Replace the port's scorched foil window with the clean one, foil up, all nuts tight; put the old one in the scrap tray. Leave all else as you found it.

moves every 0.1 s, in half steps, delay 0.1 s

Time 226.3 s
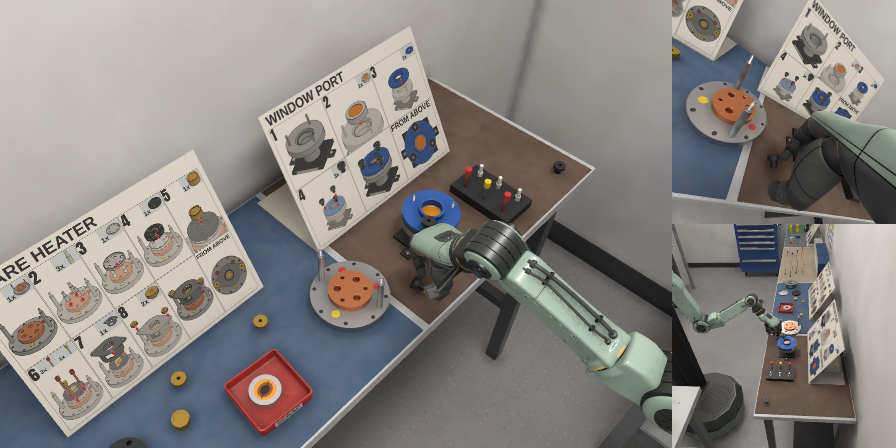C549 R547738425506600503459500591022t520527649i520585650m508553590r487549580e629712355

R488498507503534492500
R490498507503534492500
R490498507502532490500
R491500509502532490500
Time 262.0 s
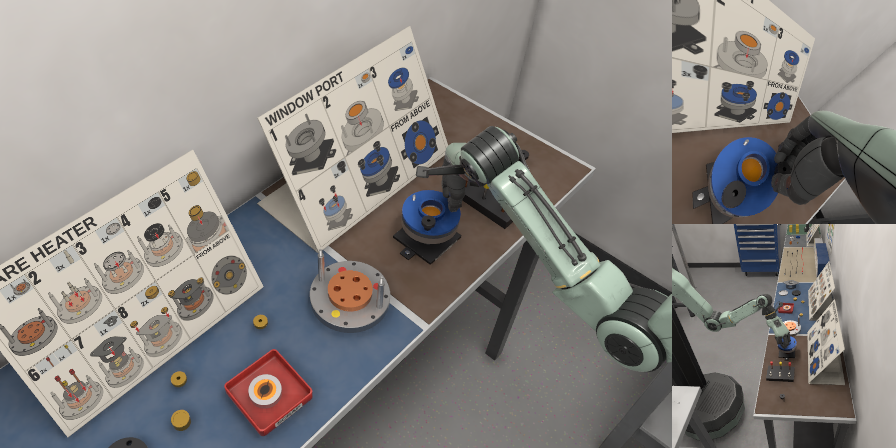C549 R561723464499600500509500600016t519538648i530572649m508576649r487551567e617702377

R501502502499536498500
R501500502500536500500
R501500502500532500500t501510498i500498500m500495499
R500502500499520498500t500503499i500499500m500498499
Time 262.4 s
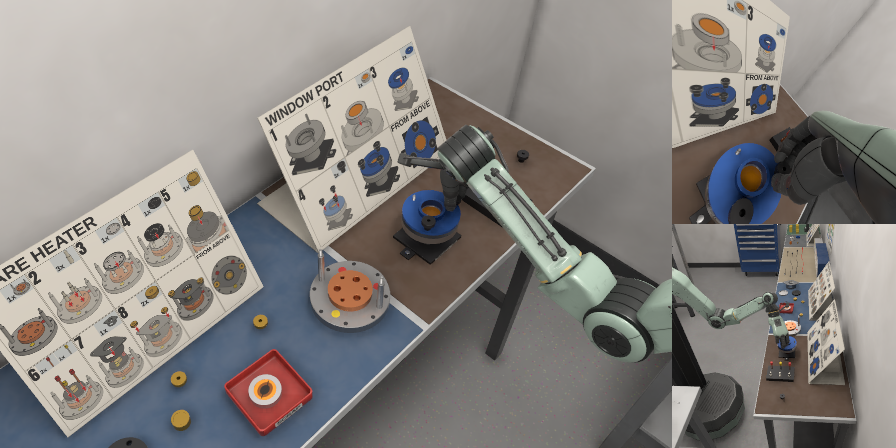C549 R561723464499600500539500592016t519538648i530572649m508576649r487551567e612699379

Rt500499500i500500499m500501500
Ri500501500
Rt500499500m500501500
R502500499i500502500m500501500
R500500500t500497500i499503500m500503500
Rt500492500i500508500m500506500r500499504
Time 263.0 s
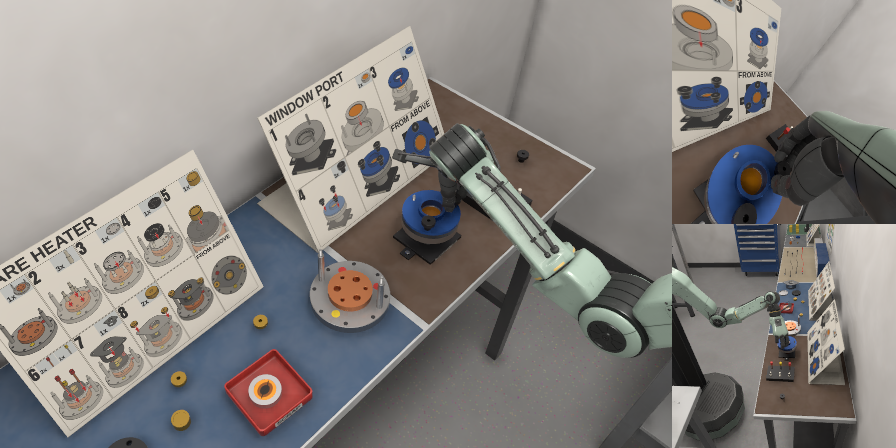C549 R561723464500600500545500590021t519536648i530574649m508578649r487551567e610698380

Rt501493500i500509500r500499506
Ri501506501m500503501r500499507
Rr500499507
R500498500r500499506
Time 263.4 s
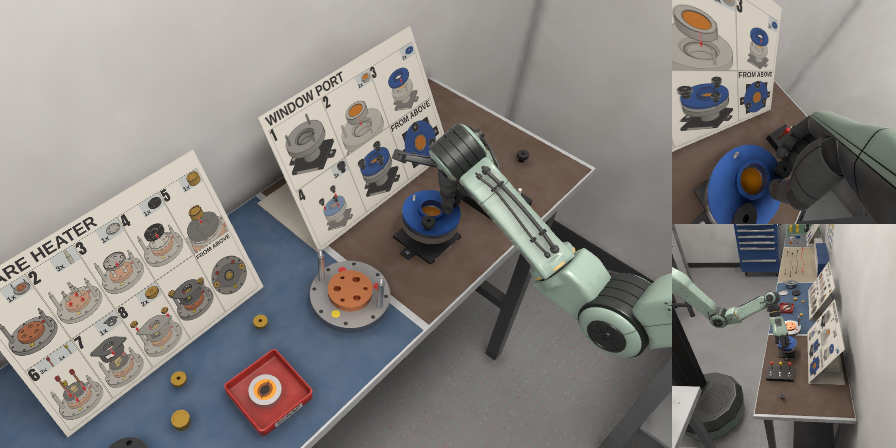C549 R561723464500600500545500590034t519529648i530582649m508583649r487550572e610698380

R503496501r500499504
Rr500499502
Rr500499501
Rm501500500
